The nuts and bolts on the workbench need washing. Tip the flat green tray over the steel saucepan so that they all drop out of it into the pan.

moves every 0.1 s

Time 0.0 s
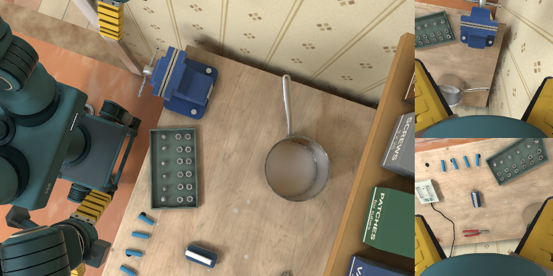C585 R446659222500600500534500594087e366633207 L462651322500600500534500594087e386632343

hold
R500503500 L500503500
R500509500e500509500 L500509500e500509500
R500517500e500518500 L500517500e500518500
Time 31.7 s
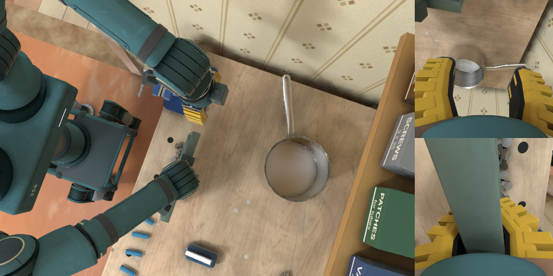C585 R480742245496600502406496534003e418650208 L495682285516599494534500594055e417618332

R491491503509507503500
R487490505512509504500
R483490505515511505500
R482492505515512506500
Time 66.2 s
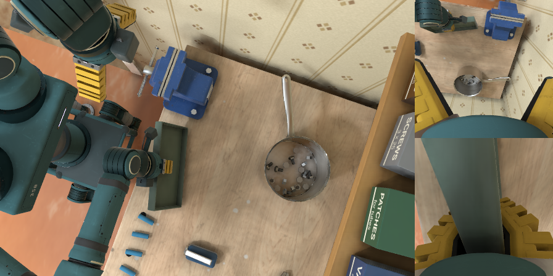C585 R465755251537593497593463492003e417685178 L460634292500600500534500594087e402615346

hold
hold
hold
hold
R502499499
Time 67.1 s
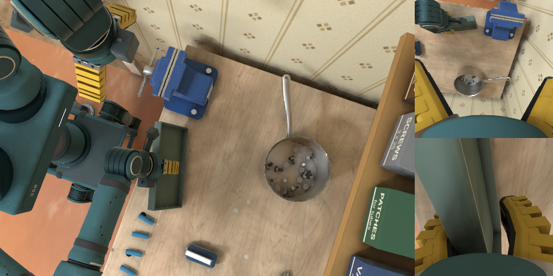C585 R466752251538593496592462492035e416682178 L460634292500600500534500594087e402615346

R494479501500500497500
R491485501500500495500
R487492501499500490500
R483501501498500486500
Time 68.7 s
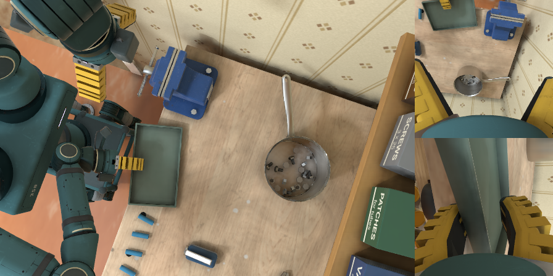C585 R444766253588547492547412496035e421706185 L460634292500600500534500594087e402615346

R498516500500500497500
R498510500500500501509
R496504501500500506500
R494499501501500511500
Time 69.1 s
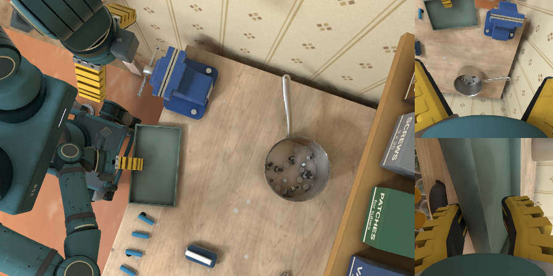C585 R443772253589545492545411496039e421709186 L460634292500600500534500594087e402615346

R492495500501500515500
R493490500501500517500
R495484500502500518500
R502484500502500516500
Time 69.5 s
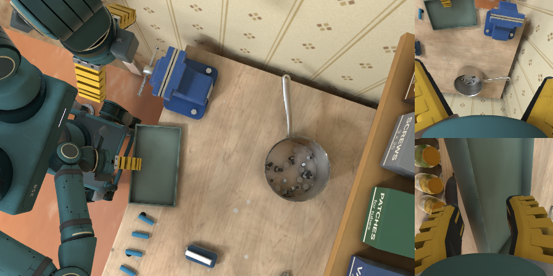C585 R440768253576565493565424494047e420702181 L460634292500600500534500594087e402615346

R510488499501500513500
R518494499501500508500e496487493
R523497498e496493495
R526499497e498494498
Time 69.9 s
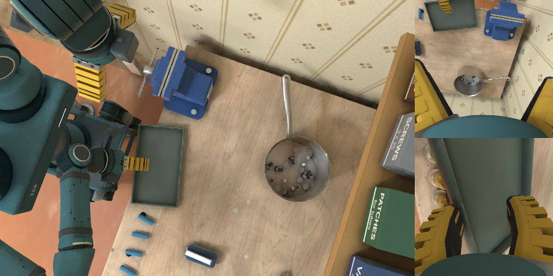C585 R446765253567574494574433493047e418696178 L460634293500600500534500594087e402615346

R527500497e499495499
R522500498e500496500
R516500498e500498501
R509498500500500502500e500497500
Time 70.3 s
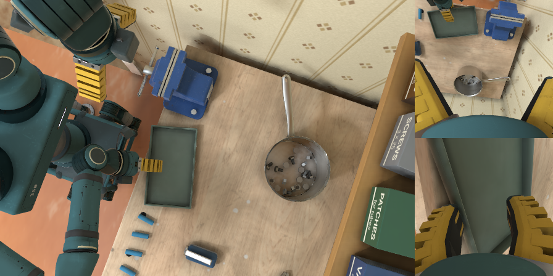C585 R455765252567574494574433493047e418694178 L460634293500600500534500594087e402615346

R501496500500500506500
R496490500501500511511
R494484500501500515500
R493477501502500518528
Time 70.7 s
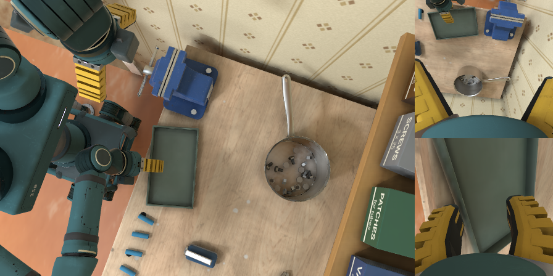C585 R454761252556583495582444493047e417688177 L460634292500600500534500594087e402615346

R493471501502500519500e493471497
R493464501502500519540e492471498
R494458501502500519526e491470498
R496459501501500516500e493475500
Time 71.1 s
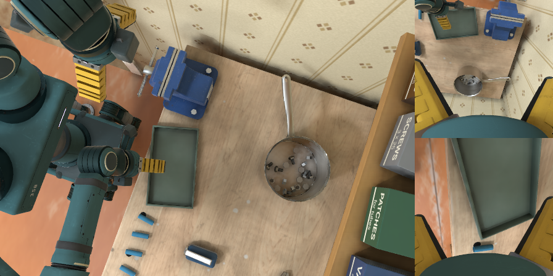C585 R452747252533594497594467491087e413676176 L460634292500600500534500594087e402615346

R497467501501500512500
R498479500501500508500
hold
R500498499
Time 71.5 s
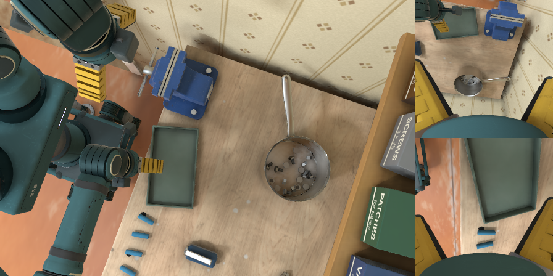C585 R451738252521598498597479491087e412671176 L460634293500600500534500594087e402615346

hold
hold
hold
hold
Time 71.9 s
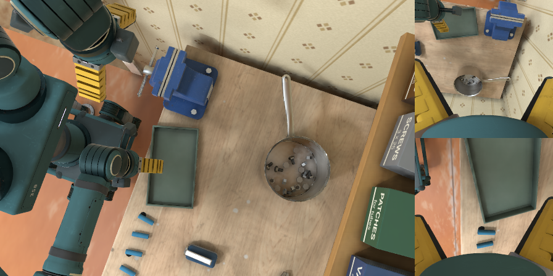C585 R451738252521598498597479491087e412671176 L460634293500600500534500594087e402615346

hold
hold
hold
hold
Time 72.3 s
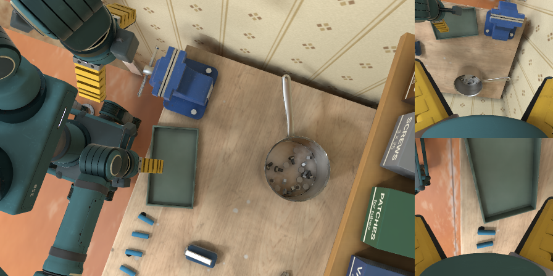C585 R451738252521598498597479491087e412671176 L460634293500600500534500594087e402615346

done
